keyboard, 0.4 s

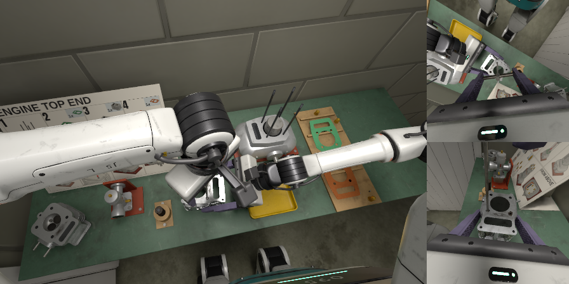R -14 644 154, -79 61 -5, -6 0 100, 98. L -12 474 127, -1 100 0, -67 -1 -75, 83. Base. Camera 708, 1 90 44, 100 -1 0

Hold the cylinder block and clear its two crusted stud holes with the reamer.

R> x10 L> f7 e21 x9
